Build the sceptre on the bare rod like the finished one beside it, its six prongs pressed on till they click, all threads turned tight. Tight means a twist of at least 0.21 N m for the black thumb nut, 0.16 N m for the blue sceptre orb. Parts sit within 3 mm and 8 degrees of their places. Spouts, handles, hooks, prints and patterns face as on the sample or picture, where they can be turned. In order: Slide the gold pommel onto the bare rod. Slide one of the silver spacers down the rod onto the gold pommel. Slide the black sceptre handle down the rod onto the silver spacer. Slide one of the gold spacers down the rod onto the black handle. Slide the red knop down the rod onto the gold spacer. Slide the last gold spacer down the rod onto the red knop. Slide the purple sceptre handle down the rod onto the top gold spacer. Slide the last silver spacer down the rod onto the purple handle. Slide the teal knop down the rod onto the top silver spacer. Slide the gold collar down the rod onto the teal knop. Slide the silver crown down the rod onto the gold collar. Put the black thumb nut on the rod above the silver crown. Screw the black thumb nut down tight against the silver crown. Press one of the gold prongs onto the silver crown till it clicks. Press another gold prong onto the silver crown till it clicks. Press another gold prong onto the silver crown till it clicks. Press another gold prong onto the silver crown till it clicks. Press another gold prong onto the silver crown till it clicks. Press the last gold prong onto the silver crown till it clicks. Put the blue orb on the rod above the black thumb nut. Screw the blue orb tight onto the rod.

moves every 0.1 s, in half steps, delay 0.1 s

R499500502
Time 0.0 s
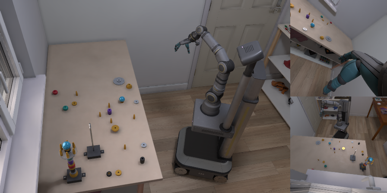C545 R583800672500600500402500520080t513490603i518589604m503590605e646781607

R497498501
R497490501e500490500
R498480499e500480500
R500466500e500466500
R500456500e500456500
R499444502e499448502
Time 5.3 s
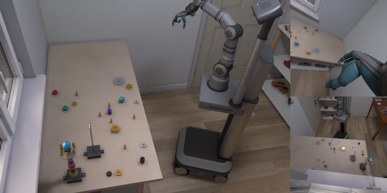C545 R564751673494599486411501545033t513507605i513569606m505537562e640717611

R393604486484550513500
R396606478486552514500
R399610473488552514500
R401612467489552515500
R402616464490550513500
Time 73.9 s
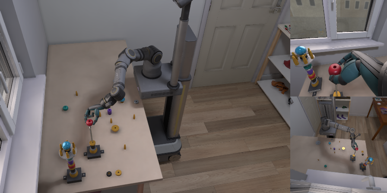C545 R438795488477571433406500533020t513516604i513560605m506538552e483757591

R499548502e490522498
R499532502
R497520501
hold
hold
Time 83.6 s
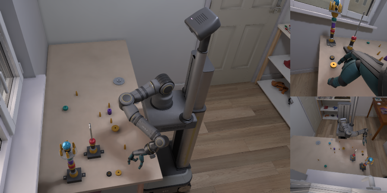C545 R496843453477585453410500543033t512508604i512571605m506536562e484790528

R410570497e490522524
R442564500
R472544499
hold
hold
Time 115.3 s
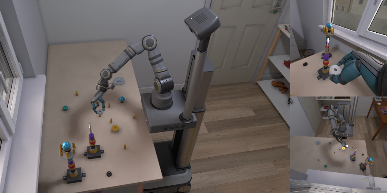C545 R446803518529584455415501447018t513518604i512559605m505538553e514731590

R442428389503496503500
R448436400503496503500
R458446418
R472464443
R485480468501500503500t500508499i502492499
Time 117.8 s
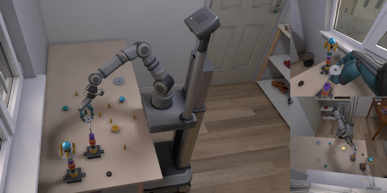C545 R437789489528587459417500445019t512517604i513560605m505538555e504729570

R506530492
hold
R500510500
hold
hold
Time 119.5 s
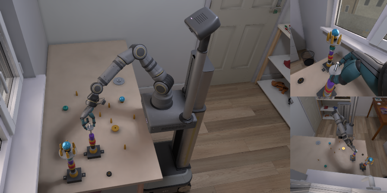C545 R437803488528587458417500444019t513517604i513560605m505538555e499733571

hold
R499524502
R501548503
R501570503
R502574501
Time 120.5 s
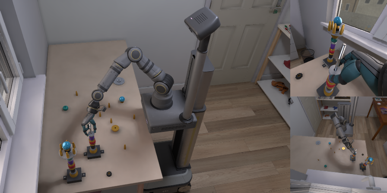C545 R437817488528587458417500444019t513517604i512561605m505538555e493739572

R499500502500498500500t500498500i500501500
R499500502t500497500i500502500
Rt500494500i500507500m500500501
R499500502500500500500i500507500m500499504
Rm500500505
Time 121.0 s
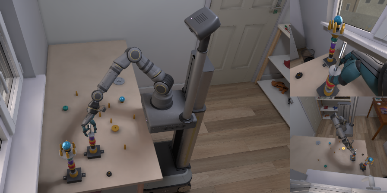C545 R437817488528587459417500444027t512512604i512565605m505537556e493740572

Ri500503500m500500505
R499498502i500501500
R488492519t500497500i500504500m500499502
R472484542t500497500
R450486574500508500500m500500501
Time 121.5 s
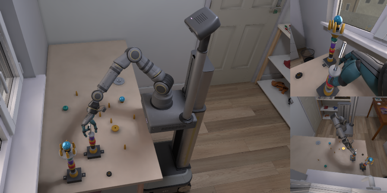C545 R437817489528587459417500444033t512508604i512571605m505537562e493740574

R435496599500516500500
R427512613500528500500
R425526618500534500500
R424536620500540500500
R424542620500542500500
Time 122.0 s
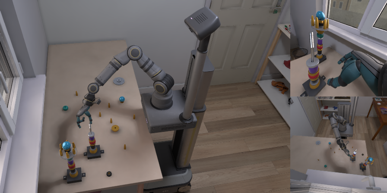C545 R424818508522587455410500456035t512507604i512572605m505537562e494742582

R425546618500544500500
R425548618500544500500
R427550617500544500500
R427548617500546500500
R426550614500546500500
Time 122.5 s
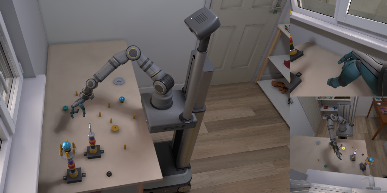C545 R409827531509586450401500483035t512507604i512572605m505537562e492748587

R426550614502546501500
R427552613502546501500
R426552614502546501500
R427552613500546500500
R427552613500544500500
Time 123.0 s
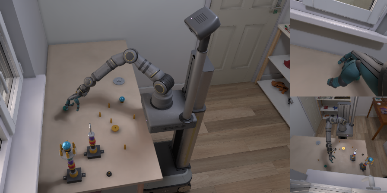C545 R395837553493587450401500514035t512506604i512573605m505537562e488756587

R430556610500544500500
R434558602502540501500
R446558582502534501500
R463554558502524501500
R478540532
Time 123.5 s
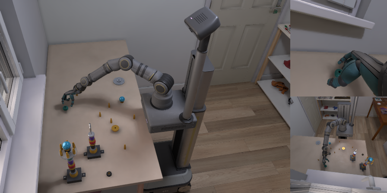C545 R382847572481587453408501538035t512506604i512573605m505537562e483766585

hold
R496510505
hold
hold
hold
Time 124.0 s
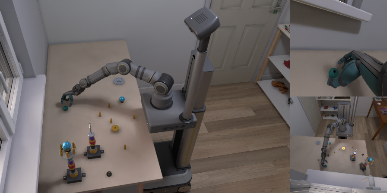C545 R380852576479587455410500544035t512506604i512573605m505537562e481771584

hold
R490518502
R482538506
R480556507
R487558505t500504500i500497500
R495542502t500506500i500495500
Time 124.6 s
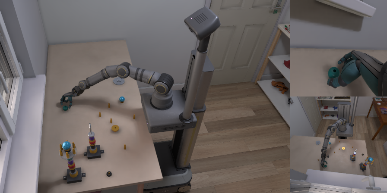C545 R377858577479587455410501544035t512507604i512572605m505537562e480777583

R497524501499502502500
Rt500505500i500495500
Rt500504500i500495500
Rt500504500i500495500
Rt500504500i500495500
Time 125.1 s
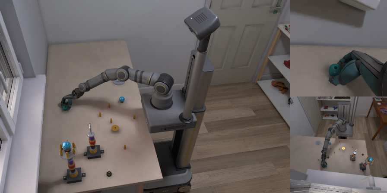C545 R377862577478586455410500544023t513514604i512564605m505537562e479783582

Rt500504500i500495500
Rt500504500i500497500
Ri501496499
Rt500508498i501491498m500500498
R503484497t501511497i502487497m500500497
R505456493500498500500i501488498
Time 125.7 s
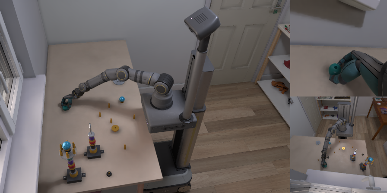C545 R377862577478586455410500544019t512517604i513561605m505537561e479783582

R516426478500492500500t501512498i501488498m500500497
R531404457500484500500
R548400431500474500500m500500497
R559402416501468498500
R566406404501464498500
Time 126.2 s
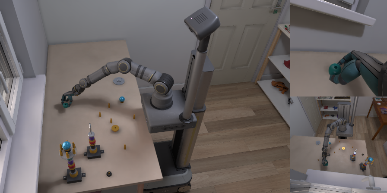C545 R383846568482586453406500535019t513517604i513561605m505537557e483765585

R568410400501462498500m500500498
R571414397500462500500
R571416397500460500500
R571416397500460500500m500500498
R572416396500460500500
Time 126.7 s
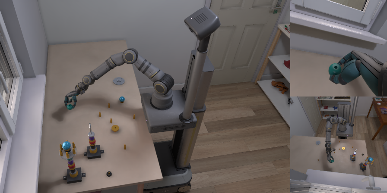C545 R396829549494587451401500511019t513517604i512561605m505537554e490749585

R572418396498460499500
R570418395498462499500
R569418397499462497500
R569418397501462498500
R572418396501460498500
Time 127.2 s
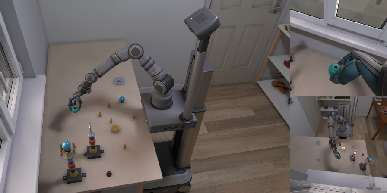C545 R409815530506587450401500488019t513517604i512561605m505537553e496740583

R572418396500460500500
R572418396498462499500
R569418397498462499500
R569420397498462499500
R568422400500462500500
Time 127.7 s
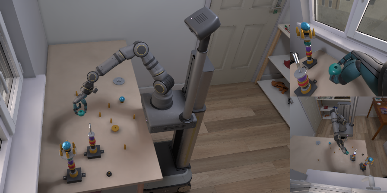C545 R424798508520587454408500460019t513517604i512561605m505537553e503731576

R561430411500466500500
R550442428500474500500
R534458449498482499500e502496490
hold
hold
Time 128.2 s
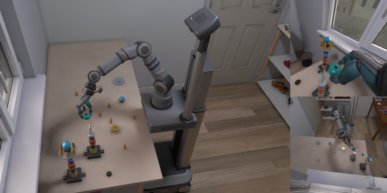C545 R434787494527587458416500445019t513517604i512561605m505537553e505729572

hold
R500498500
hold
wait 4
R509502484
R519504471
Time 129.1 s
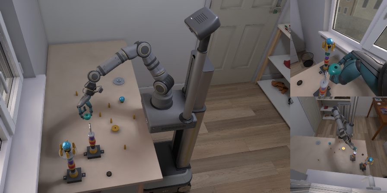C545 R434787494528587458417500445019t513517604i512561605m505537553e505729572

R524514464
R519522469
R512528481
R506528492
R503522497
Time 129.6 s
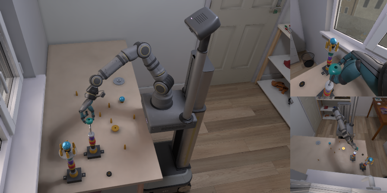C545 R437791488528587458417500445019t513517604i512561605m505537553e504729570

hold
hold
hold
hold
R499522502
R499542502
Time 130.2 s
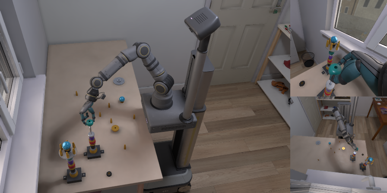C545 R438792488528587458417500445019t512517604i512561605m505537553e504729570

R499554502
R499546502
R497532501
R497518501
R498510499
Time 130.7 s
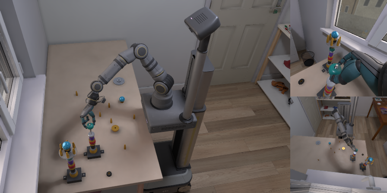C545 R437801488528586458417500445019t513517604i512561605m505537553e500732571

R498504499
hold
hold
R499520502
R499542502
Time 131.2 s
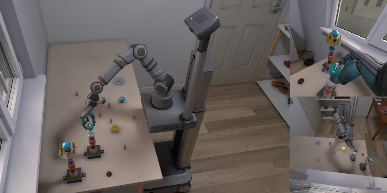C545 R437801488528586458417500445019t512517604i512560605m505537553e500732571

R501558503
R502562501
R500550500
R500538500t501509498i501491498m500501500
R499522502t500503500i500497500m500501500
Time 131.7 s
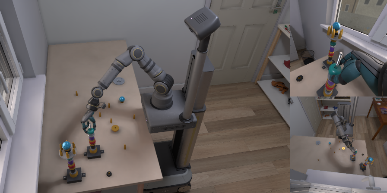C545 R437812488528586458417500445019t512517604i512561605m505537553e496736572

R499510502500498500500t500499500i500501500m500499500
Rt500499500i500501500m500499500
Rt500498500i500502500
R500500500t500498500i500502500
Rt500495500i500506500m500500501
Rt500494500i500508500m500500505
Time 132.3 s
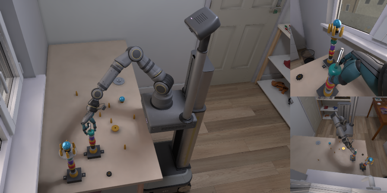C545 R437814488528586458417500444024t512514604i512564606m505537553e494738572

Ri500506500
Rm500500505
R498498504m500500505
R486490522
R473484545t501498500i501502500
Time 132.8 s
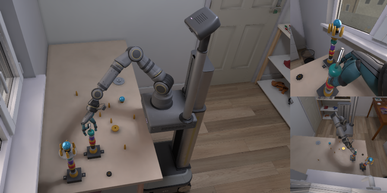C545 R437814488528586458417500444032t512508604i512571606m505536561e494738573

R477496577500496500500t501492500i501507500
R495516600500490500500i500507500m500500501
R526542608500484500500
R552560604500480500500t500498500
R568572596500478500500
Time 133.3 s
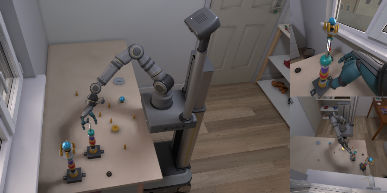C545 R435815501529587460419500441043t513501604i513577606m505536562e496740581

R578578589500478500500
R581580586501478498500
R583580582501478498500
R584582580501478498500
R584584580500478500500
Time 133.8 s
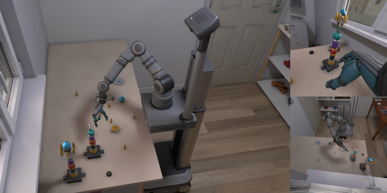C545 R452831521535587465429500429044t513501605i512578606m505536563e502748600

R579586576500478500500
R573586569500480500500
R558580552501484498500
R539568536
R522546520501494498500
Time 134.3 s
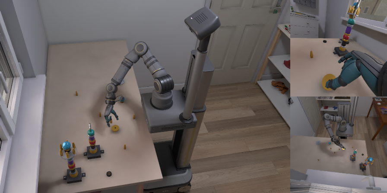C545 R465846534539587469439499421044t513501605i512578606m505536563e506756609

hold
hold
hold
R498500499
hold
hold
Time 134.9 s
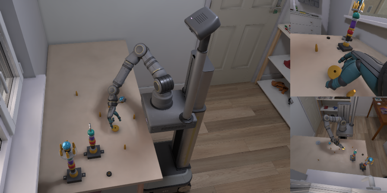C545 R468852536541586470441500419044t513501605i512578606m505536563e506760610

hold
R493514491
R490530483
R489544480
R491546485500498500500t500503500i500499500
R494534493t500505500i500496500
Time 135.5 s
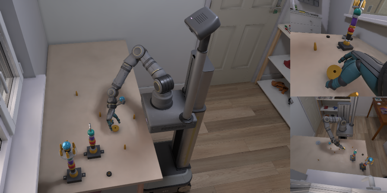C545 R467857534541586470441500419043t513501605i512578606m505536563e502764609

R499520497502500501500
Rt500504500i500497500
R500502500t500504500i500497500
Ri500496500
Rt500503500
Rt500503500i500496500
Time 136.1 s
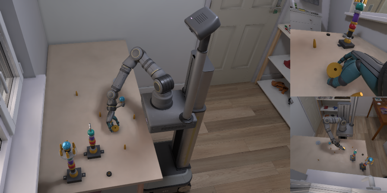C545 R466860533541587471441501419031t513509604i513570606m505536563e501766609

Rt500504500i500496500
Rt500504500i500496500
Rt500499500i500499500
R498482499t500504500i500495500m500500499
R496454498t500510499i501490499m500500497
R488418493500504500500t501515498i502487498
R475390483498508499500m500500497
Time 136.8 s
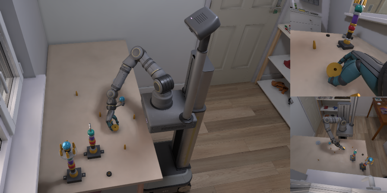C545 R466856533540587471441501419028t513511605i513567606m505536561e501764609

R461372473498510499500t501515498i501486498m500500497
R449366466500514500500
R443366459500514500500m500500497
R440368456500516500500
R439368453498516499500
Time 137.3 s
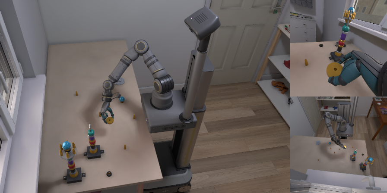C545 R457830527538587468434501425027t513512604i513567605m505537556e506746602

R438370452498518499500m500500498
R437372448499518502500
R438374442499518502500
R439378433499518502500m500501498
R441384423498518499500
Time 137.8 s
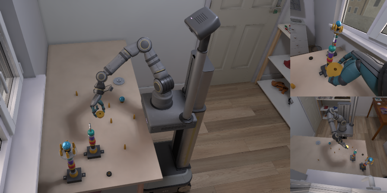C545 R444805517533587463425500433027t513512604i513567605m505537554e508735591

R443394413498518499500
R447406404498518499500
R455422405500518500500
R465438418499514502500
R477458441499510502500
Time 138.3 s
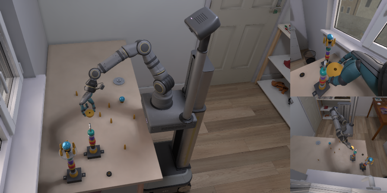C545 R434787499529587460418501442028t513512604i513567605m505538553e505730576

R488476467
hold
R497496497
hold
hold
hold
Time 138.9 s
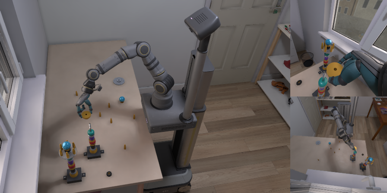C545 R432784495528587459417500444028t513512604i513567605m505538553e504730573

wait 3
R509500489
R518502477
R525504465
R527508461
R521516470
R515524480
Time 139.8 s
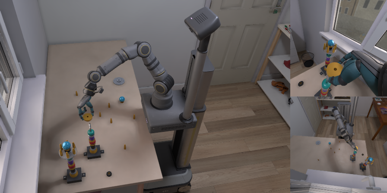C545 R436785491528587459417500444028t513512604i513567605m505538553e505729571

R508526492
R503526497
hold
hold
hold
